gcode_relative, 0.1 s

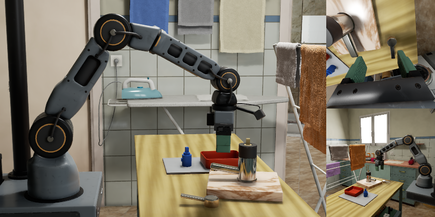R 535 49 169, 0 0 -100, -20 -98 0, 72. Base. Camera 272 -1264 493, 7 98 -16, 100 -7 0

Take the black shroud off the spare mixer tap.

G91 G1 X14.3 Y13.7 Z8.8
